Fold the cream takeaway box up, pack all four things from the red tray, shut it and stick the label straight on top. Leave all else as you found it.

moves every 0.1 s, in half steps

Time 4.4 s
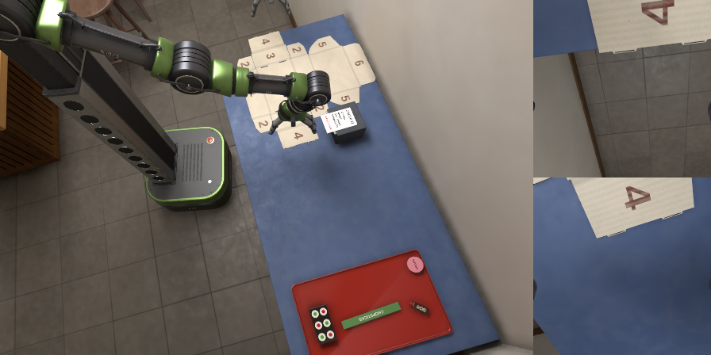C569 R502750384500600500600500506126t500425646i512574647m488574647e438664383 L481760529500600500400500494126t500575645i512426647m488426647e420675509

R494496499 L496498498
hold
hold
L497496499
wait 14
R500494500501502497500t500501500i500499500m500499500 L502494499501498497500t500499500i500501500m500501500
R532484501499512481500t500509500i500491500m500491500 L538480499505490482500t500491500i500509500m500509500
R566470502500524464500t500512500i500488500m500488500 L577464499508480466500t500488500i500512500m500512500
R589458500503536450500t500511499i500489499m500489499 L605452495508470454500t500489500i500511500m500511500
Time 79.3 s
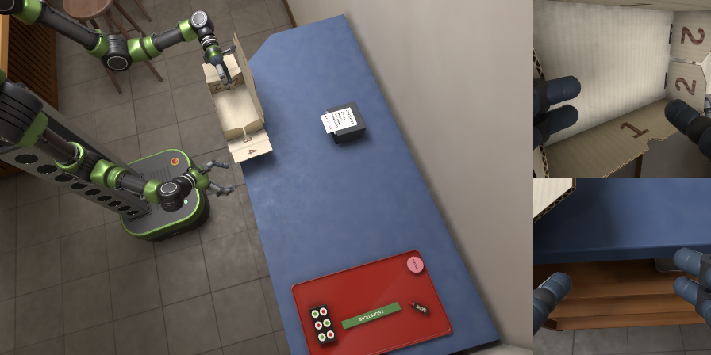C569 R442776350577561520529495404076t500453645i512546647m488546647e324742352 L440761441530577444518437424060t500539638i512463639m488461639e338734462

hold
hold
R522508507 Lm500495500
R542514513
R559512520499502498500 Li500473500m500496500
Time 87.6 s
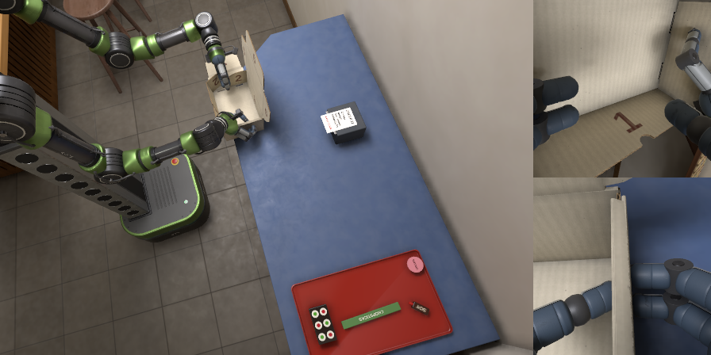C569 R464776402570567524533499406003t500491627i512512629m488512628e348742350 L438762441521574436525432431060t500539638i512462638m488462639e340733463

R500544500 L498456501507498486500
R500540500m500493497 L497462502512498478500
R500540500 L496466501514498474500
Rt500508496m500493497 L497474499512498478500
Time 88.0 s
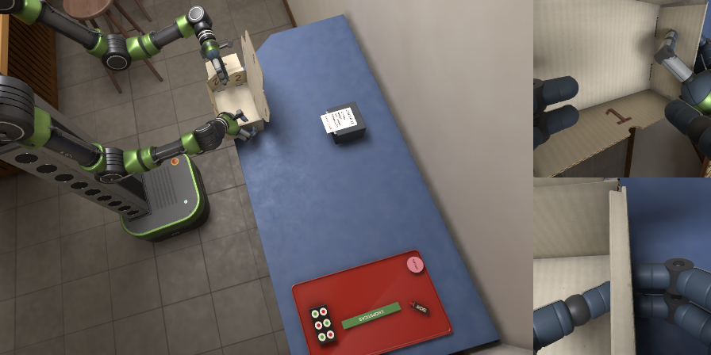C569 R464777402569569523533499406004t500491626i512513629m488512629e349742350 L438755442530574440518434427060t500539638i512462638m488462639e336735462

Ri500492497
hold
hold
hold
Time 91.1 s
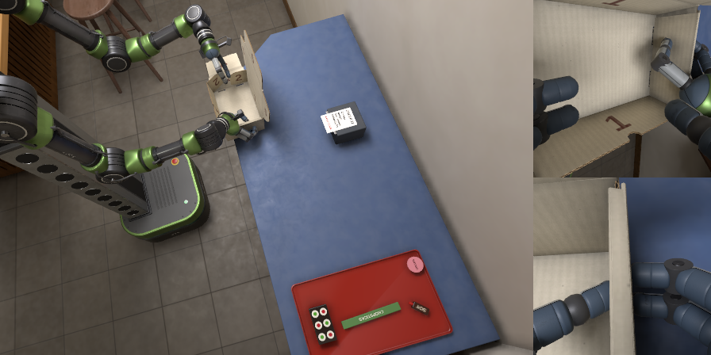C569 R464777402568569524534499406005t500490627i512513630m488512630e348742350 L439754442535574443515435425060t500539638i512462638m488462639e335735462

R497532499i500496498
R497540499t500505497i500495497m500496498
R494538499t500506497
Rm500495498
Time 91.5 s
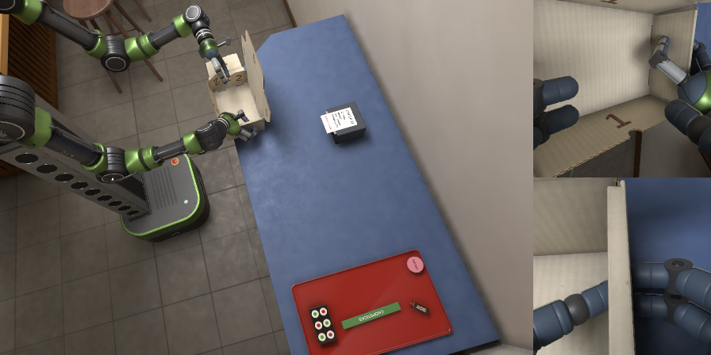C569 R464778402567570523533499406004t500490627i512512630m488512629e350742350 L439753442535574443515435425060t500539638i512462638m488462639e335735462

hold
Ri500495498
hold
hold
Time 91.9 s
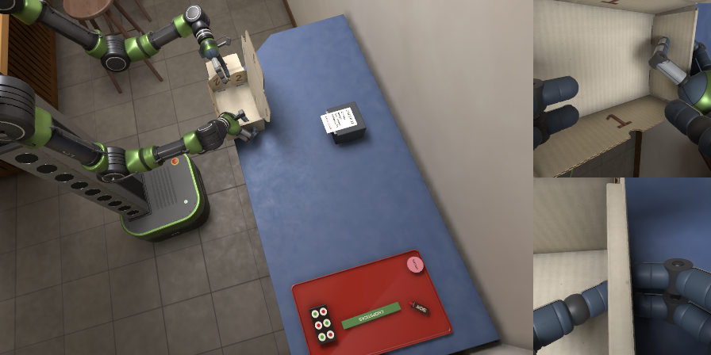C569 R464778402566571523533499406004t500490628i512512630m488512629e350742350 L439754442535574443515435425060t500539638i512462638m488462639e335735462

hold
L485496542500504500500
L465494584500508500500
R496534501 L446508603
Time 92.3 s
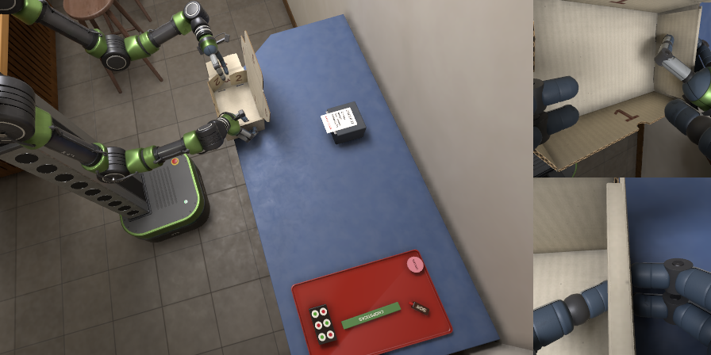C569 R464778402566571522533499406004t500490628i512512630m488512629e350742351 L436753448534574442514435425060t500539638i512462638m488462639e335735464

L437532590
L448562552
L470576513
L497564466
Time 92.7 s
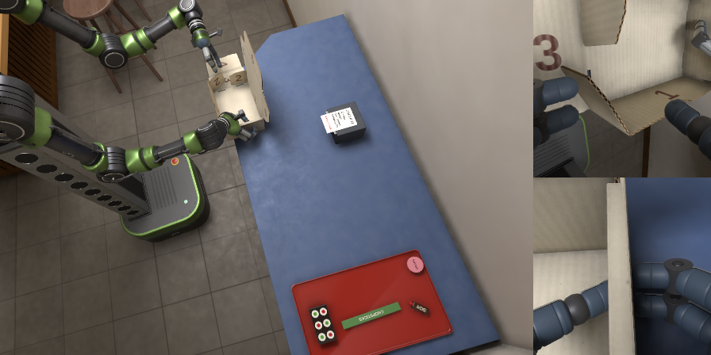C569 R464778402566571522533499406004t500490628i512512630m488512629e350742350 L427761459533574441512435425060t500539638i512462638m488462639e330736466

L518538433
L530514415
L529504413
L522500432
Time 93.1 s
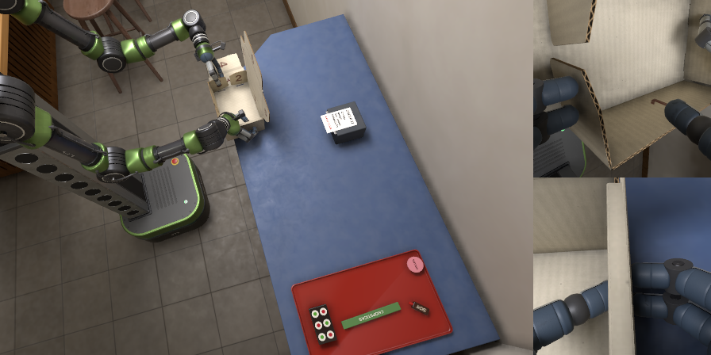C569 R464778402566571522533499406004t500490628i512512630m488512629e350742351 L431766447533574442512435425061t500539638i512462638m488462639e330737462

R497530499t500504498i500496499m500497499 L514498459t500504505i500496506m500496505
R497516499501498494500t500502499i500499499m500499499 L501490512t500505507i500493508m500493509
R497502499500500500500t500499500i500501500m500501500 L486482558503498498500t500506506i500493506m500493508
R495500496492508510500t500498500i500502500m500502500 L468480582519486485500i500497503
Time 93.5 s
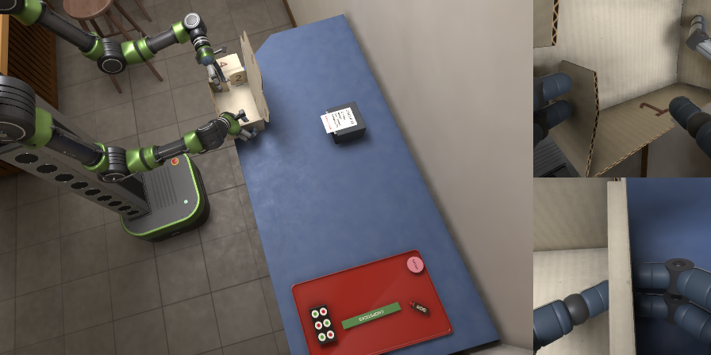C569 R464779402565573522534498406006t500489628i512513630m488513630e351742351 L431765446533574442512436424073t500545644i512455645m488454647e330737462

R492500496484516520500t500497500i500503500m500503500 L452480583536472471500m500500501
R488496496481514522500t500496500i500504500m500504500 L438482580549460462500t500501501m500501499
R484490498486508522500t500485500i500512500m500512500 L431482580555456461500
R484490501491504518500t500479504i500519505m500519505 L423494583560454467500
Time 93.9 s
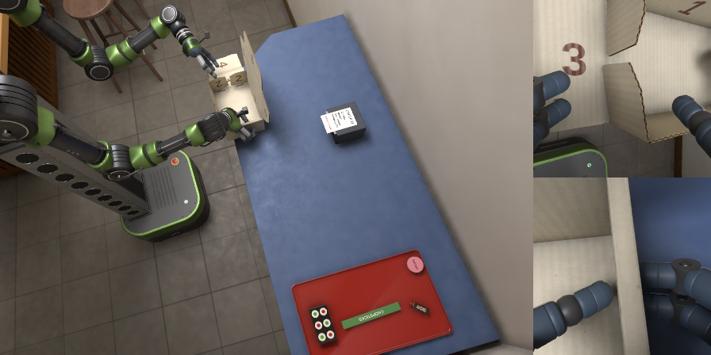C569 R462779401556582510527493404018t500483628i512518630m488518630e354741352 L423762462557577471518453413076t500547645i512454646m488454647e311742456

R488490503492502517500t500474515i500525516m500525516 L419510583562456473500
R489498505492502517500t500481515i500518514 L412534578564460484500
R489500505492502520500 L406556568565468493500
R489504505492502520500t500493504i500505503m500506503 L402572556566476502500
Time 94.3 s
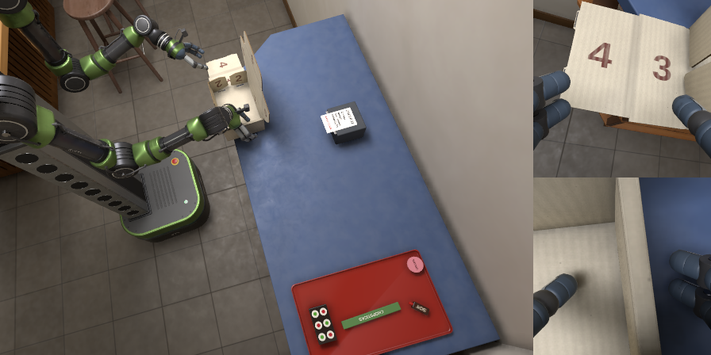C569 R460778402547588506527492404068t500457643i512543645m488543645e358740354 L408766477568572515536485408076t500547645i512454646m488454647e288742445

R488504503492500517500t500496502 L406578546562482507500
R488504503493500514500m500502501 L433556530543490507500
R486506504494500513500
R489506505
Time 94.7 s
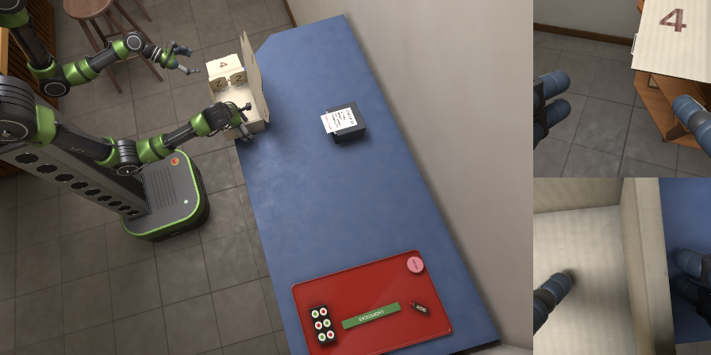C569 R458779402538593501527490404076t500453645i512546646m488546646e362739356 L396776484564566540543512411076t500547645i512454646m488454647e275739439

R489504505496500505500
R488502503
R485502503497502499500
R482502502
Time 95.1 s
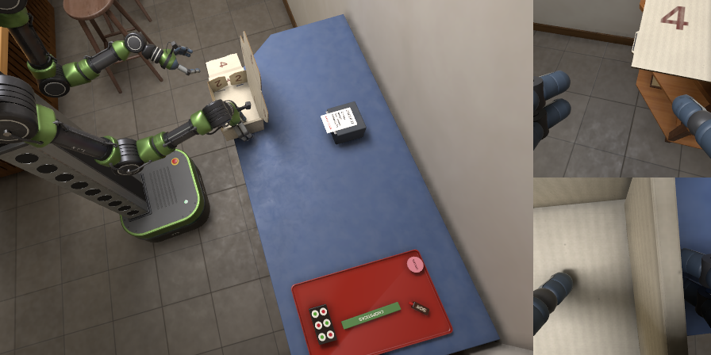C569 R456779403536593500527489404075t500454645i512546646m488546647e361739356 L396776484564566540544513411076t500547645i512454646m488454647e275739439

R482504505
R480506506
R480512506501498502500t500498500
R483522504t500497501
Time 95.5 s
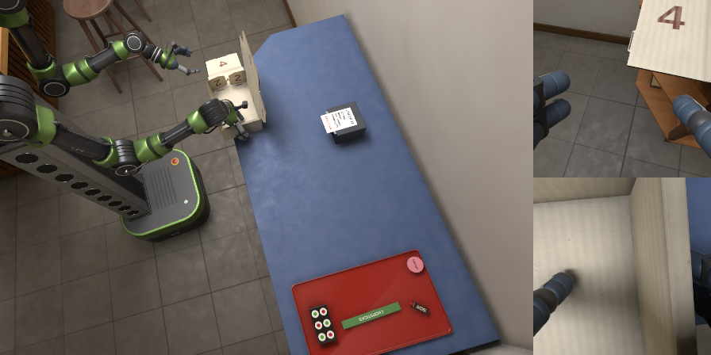C569 R454779404536593500527490404074t500455645i512546646m488546647e359740356 L396776484564566540544512411076t500547645i512454646m488454647e275739439

R488532501
R489534498t500495501
Rt500493501
Rt500492501
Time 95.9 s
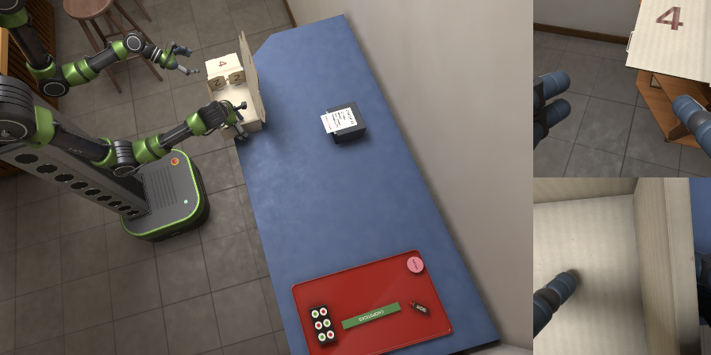C569 R453780405537593503527493404071t500457645i512546646m488546647e358740355 L396776484564566540544512411076t500547645i512454646m488454647e275739439

hold
Rt500491501
Rt500490501
Rt500489501
Rt500488501 L498500501
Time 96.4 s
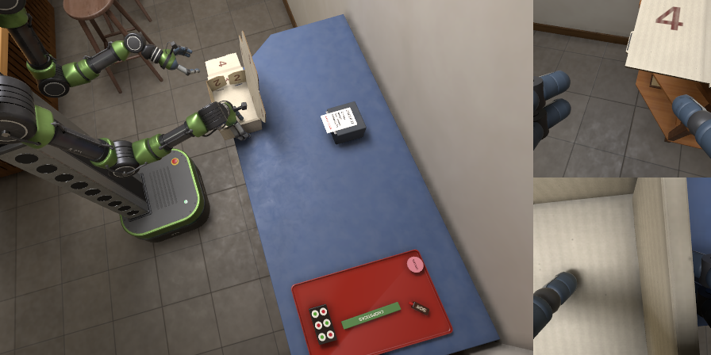C569 R453780405537593504527494404072t500457645i512546646m488546647e358740355 L396776484564566540544512411076t500547645i512454646m488454647e275739439

L497500502
Rt500487500
Rt500486500
L501500502
Rt500485500
hold
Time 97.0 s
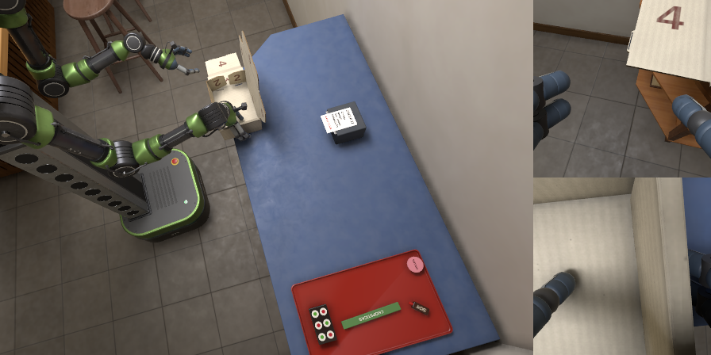C569 R453780405537593504526494404073t500456645i512546646m488546647e358740355 L395776484564566540544512411076t500547645i512454646m488454647e275739439

Rt500485500 L504516507502500496500
Rt500484500 L511542517505502489500
L519560521504504485500
Rt500483500 L525562519504504485500
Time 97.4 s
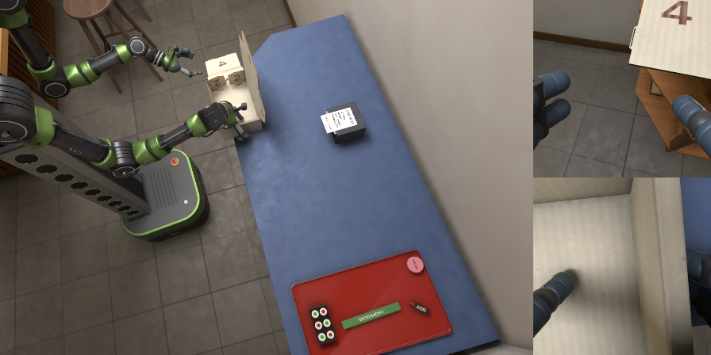C569 R453780404537593504526494404074t500455646i512546646m488546647e358740355 L397783486568561541543512410076t500547645i512454646m488454647e276739438

L537546516502502489500
Rt500483499 L549526515
Rt500483499 L549502515501500497500
Rt500482499 L532482512
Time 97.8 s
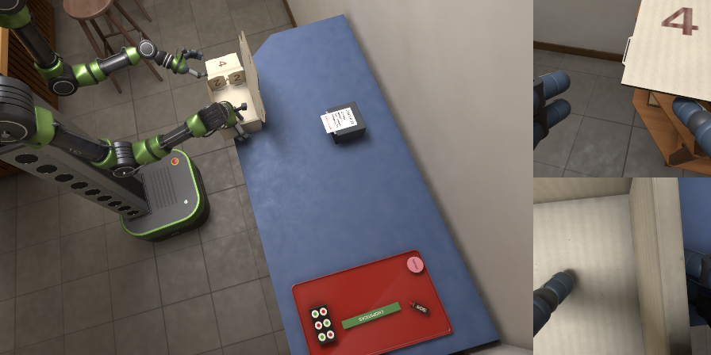C569 R453780404537593504526494404074t500455646i512546646m488546647e358740355 L405787488571557541543511410076t500547645i512454646m488454647e282741442

L517468508498504501500
L510458508493510500500
Rt500482499 L515444504488514501500
L519428497485516503500t500501500
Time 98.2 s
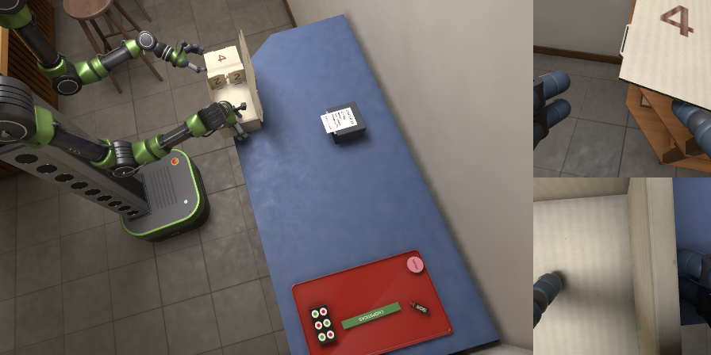C569 R452780405536593505527495404086t500443645i512546646m488546647e358740355 L407779489573559534538507408075t500546646i512454646m488454647e285741443

Rt500492499 L524416479483518504500
Rt500498500 L529412464482520505500
Rt500504501 L532418447479522504500
R498526497t500509502 L536430435476524507500
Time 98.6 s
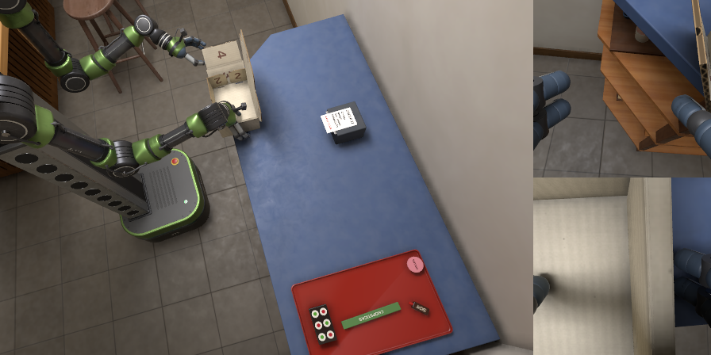C569 R452780405535593505528495404092t500436643i512546646m488546647e358740355 L412764482574564518526498403075t500546646i512454646m488454647e291742446

Rt500513503 L537446425475524509500t500502500
Rt500515503 L534464422476520511500
Rt500518503 L525478437482516509500
Rt500520503 L515490461
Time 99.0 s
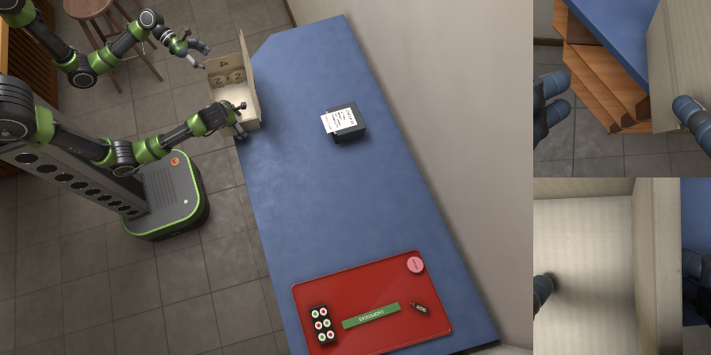C569 R452780406535593506528496404089t500439644i512546646m488546647e358740355 L417758470572570501515487402076t500547646i512454646m488454647e299743450

Rt500522502 L506498484495504503500
Rt500524502 L501500494
Rt500526502
Rt500527501
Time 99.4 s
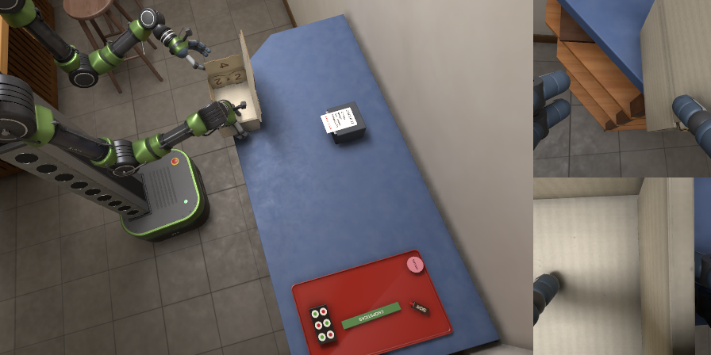C569 R452780407535593506528496404084t500445645i512546646m488546647e358740355 L417758469571571500514485402076t500547646i512454646m488454647e300743451

Rt500527501
Rt500525500
hold
Rt500512500
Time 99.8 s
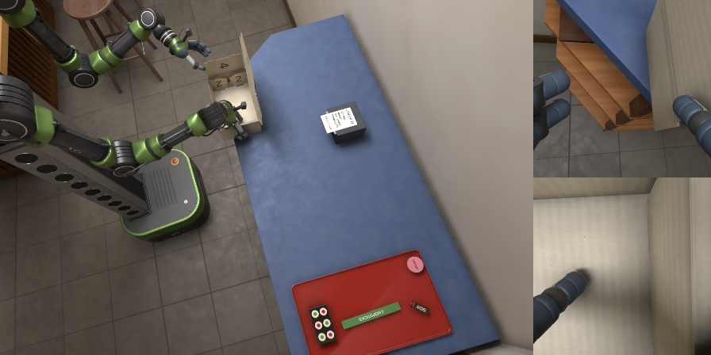C569 R452780406536593505528495404063t500466644i512546646m488546646e358740355 L417758469571571500514485402077t500548646i512454646m488454647e300743451

Rt500506501
Rt500500502
Rt500494502
Rt500490503
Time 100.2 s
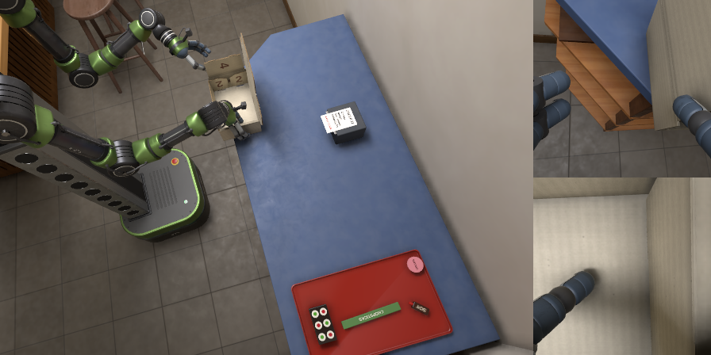C569 R453780405536593504528493404058t500470644i512546646m488546646e358740355 L417758468571571500514485402077t500547646i512454646m488454647e300743451

Rt500486503
Rt500483503
Rt500480502
Rt500478502 L504500499499502498500t500500499
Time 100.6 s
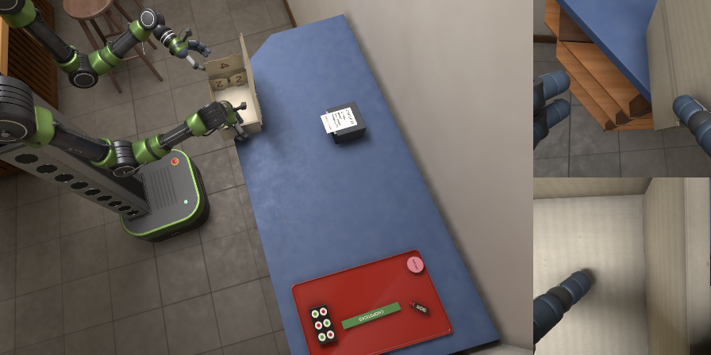C569 R453780405536593503527493404061t500468645i512546646m488546647e358740355 L417758468571571500514485402076t500547646i512454646m488454647e300743451

Rt500475501 L516500499489514498500
Rt500473501 L531498499479528497500
Rt500471500 L533494499473532499500t500501500
Rt500469499 L532490501473528503500t500497497i500504498m500503499
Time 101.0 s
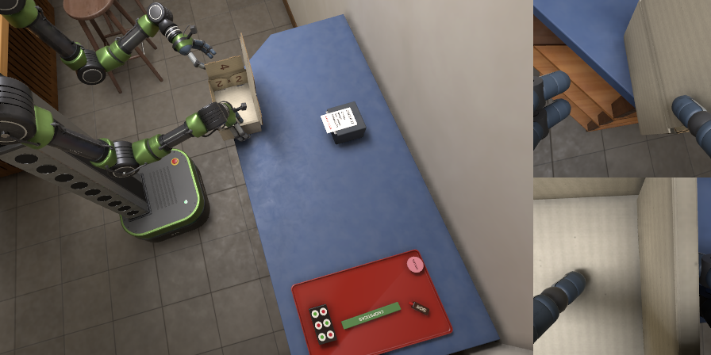C569 R453780404536593503527493404069t500460645i512546646m488546647e358740355 L421757467570568481500474404075t500546645i512454646m488454647e307742455

Rt500469499 L533488499479516512500t500493494i500505496m500505497
Rt500475498 L542486498486508519500t500494493i500506493m500505495
L554490495492502517500t500495493i500505493m500505493
Rt500491499 L563494489495502511500t500496493i500504493m500504493
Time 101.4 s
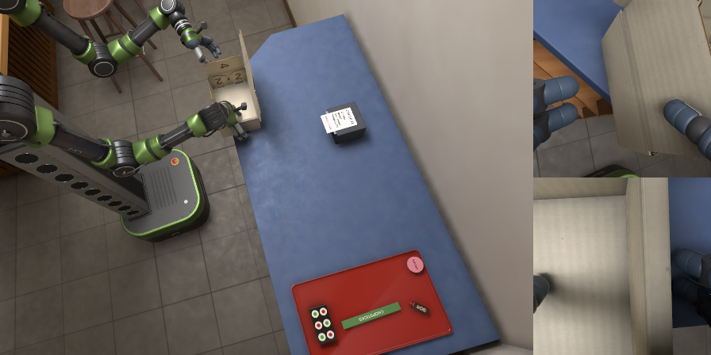C569 R453780405535593505528495404095t500434643i512546646m488546647e358740355 L429755467563572471497465406059t500538636i512463639m488461640e318740461

Rt500500501 L560504474496502508500t500496493i500504493m500504493
Rt500508502 L552512458493502507500t500496494i500504493m500505493
Rt500514503 L540524444493502512500t500496497i500505495m500505494
Rt500518504 L528536438494500516500t500496499i500505497m500505496
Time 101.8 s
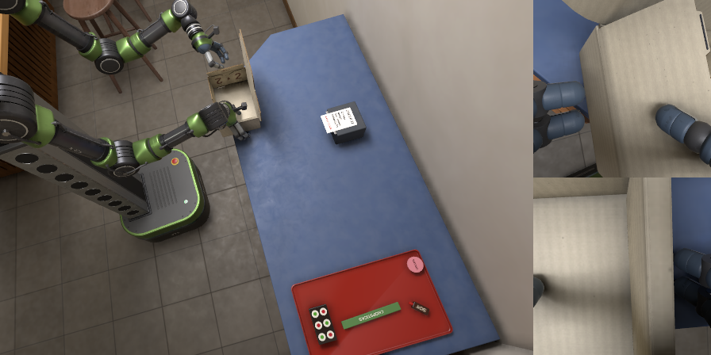C569 R453781406535593505528495404096t500433643i512546646m488546647e358740355 L437757460558575468498461408045t500530629i512468631m488468632e326738462

Rt500521504 L523546444497500517500t500495500i500505499m500504498
Rt500524504 L520552451497500514500t500496501i500505500m500504499
Rt500527503 L518550466503498508500t500496501i500505500m500506500
Rt500528502 L515542476509494503500t500496501i500505500m500501500
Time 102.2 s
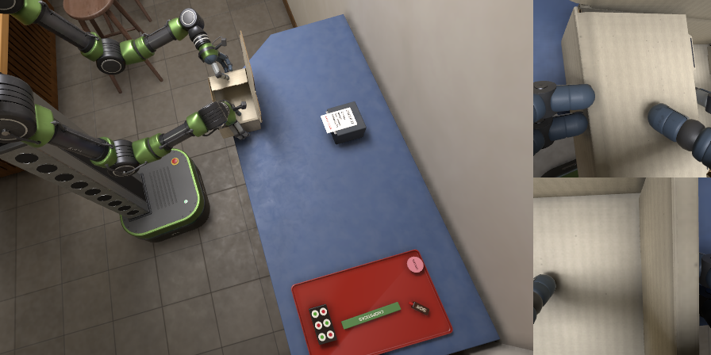C569 R452780406535593506528495404086t500443645i512546646m488546647e358740355 L441764453553578468501461408035t500525630i512476628m488471631e330737461

Rt500527501 L512544482518490502500t500495500i500504502
Rt500522501 L511546488526486502500t500495500i500501504
Rt500507501i500497500m500497500 L509546492527484501500t500495500i500500506
Ri500494500m500494500 L509550492526486499500t500495500
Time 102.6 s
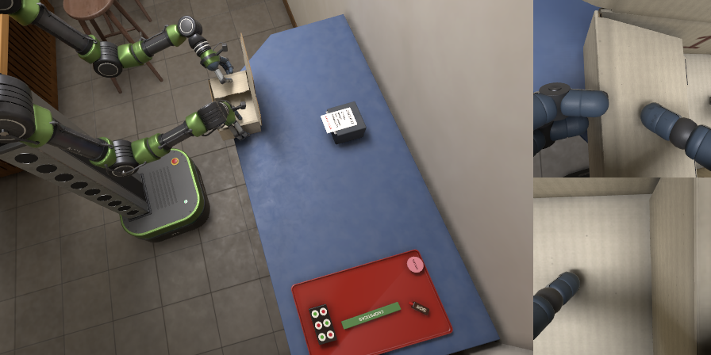C569 R452780406536593505528494404069t500459645i512545646m488545646e358740355 L442768453556581485509475404027t500521630i512484621m488470631e328738458

Rt500497500i500496500m500495500 L510554493523486499500t500494500
Rt500499500i500495497m500495498 L513556494522488500500t500500499i500497510
Rt500499501i500497497m500497498 L512558497521488498500
Rt500499501i500499498m500499498 L513558498521488498500
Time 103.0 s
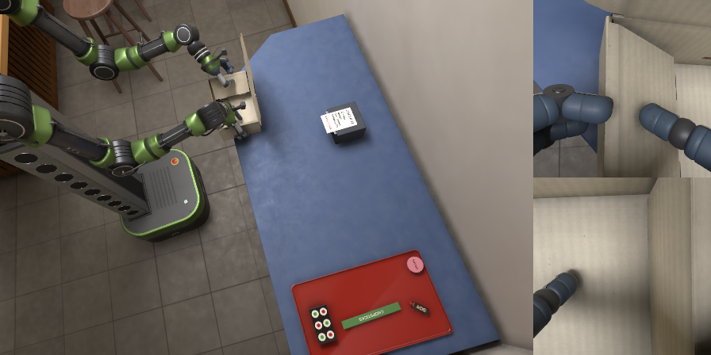C569 R452780405536593504527494404065t500458644i512541644m488540645e358740355 L444770454560580501516488402025t500520629i512486615m488470631e325739456

Rt500498501 L514558500519488497500i500492515
Rm500501500 L516556502518488495500t500496499i500491516m500503499
L515554504514490493500i500491517
Rt500498501 L516552509513492491500
